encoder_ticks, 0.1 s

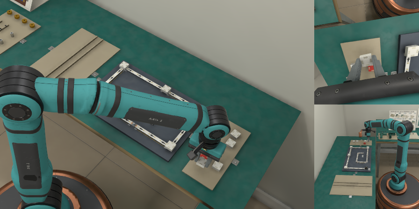R joints 64 0 111 0 69 -55, 313 -515 53, 0 0 -100, 16 99 0, 29. Camera -392 -541 1179, 60 18 -78, 36 -93 7
2774,2043,3310,2045,2837,1427,29

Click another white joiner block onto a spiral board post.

2722,1990,3351,2045,2850,1490,0
